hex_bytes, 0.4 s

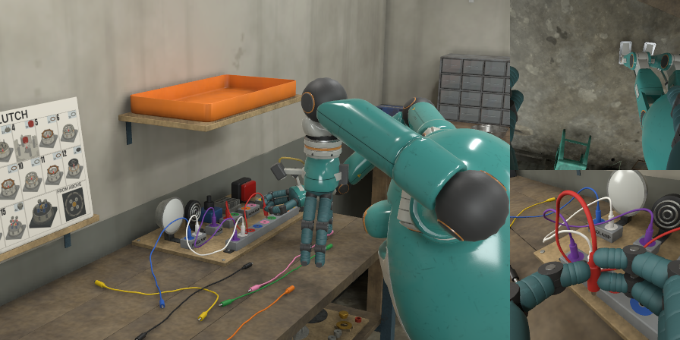R 25 643 1942, -94 25 -25, -26 0 97, 3, tips 0 -12 130, 12 7 130, -12 9 132. L 108 427 1121, 0 100 0, 25 0 97, 126, tips 0 75 145, 12 -74 147, -12 -74 147. Base. Camera 752, 0 26 96, 100 0 0

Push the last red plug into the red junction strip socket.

7E39279C170A88C841FFF8008147ED8007EC7F38007ED7F4800800800800800800000800800800800800800800800800800800800
